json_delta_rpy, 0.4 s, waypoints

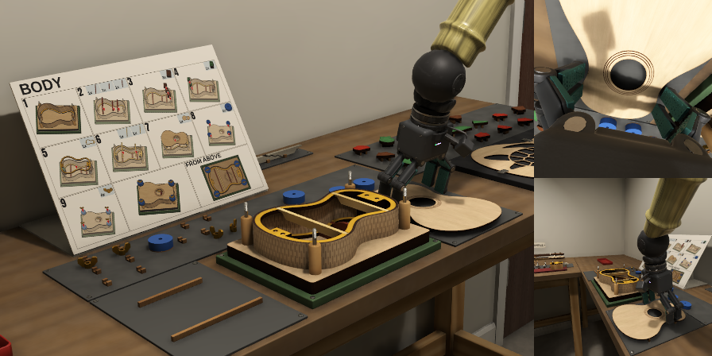R 556 -353 900, 21 -5 -98, 23 97 0, 111. Base. Camera -67 938 1437, 56 -76 -33, -82 -58 -4

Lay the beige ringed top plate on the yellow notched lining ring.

{"arm": {"position": {"x": 0.1, "y": 0.3, "z": 0.2}, "rotation": {"roll": -0.1, "pitch": -0.3, "yaw": 0.0}, "grip": 0.62}, "base": {"forward": -0.1, "left": 0.0, "turn_left": 0.0}}
